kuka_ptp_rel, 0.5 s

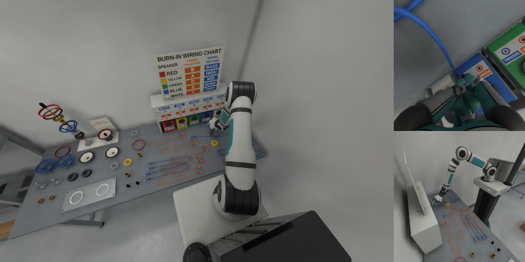R joints 25 59 103 -42 -29 24, 678 -199 46, 70 3 -72, 72 -7 69, 32, tips 0 34 67, -12 14 89, 11 15 146, -11 15 147, 17 5 82. Torso joints 780. Base. Camera 13 161 919, 57 -20 -80, -33 -94 0

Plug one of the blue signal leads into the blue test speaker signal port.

PTP_REL {A1 -0.88, A2 0.74, A3 -0.64, A4 4.36, A5 1.09, A6 -4.91}
GRIP(28.8)
SET_thumb({thumb_x 0.0, thumb_y -0.1, thumb_z -1.1})
